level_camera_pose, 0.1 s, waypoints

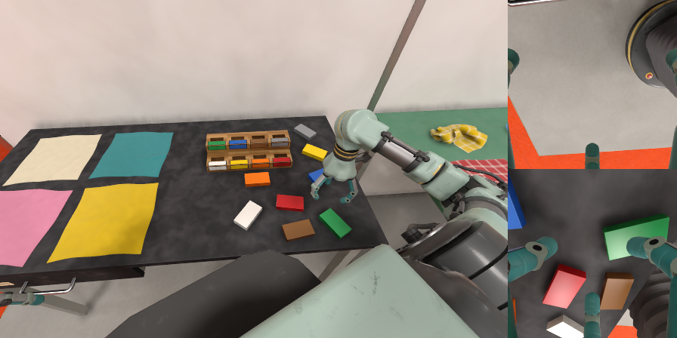R 237 565 400, -3 99 -11, -16 -11 -98, 76, tips 0 -46 147, 40 23 147, -40 23 146. L -502 498 52, 0 100 0, 88 0 48, 142, tips 0 82 147, 71 -41 147, -71 -41 147. Base. Head -28 49. Camera 1450, 0 75 66, 100 0 0
R559641350497599489484489402076t500500500i500500500m500500500 L375625263500600500588500548142t500500500i500500500m500500500 B500500500 E500500

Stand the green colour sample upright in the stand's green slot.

R559643347501599488511488401076t500501500i500501500m500501500 B499500500 E505498
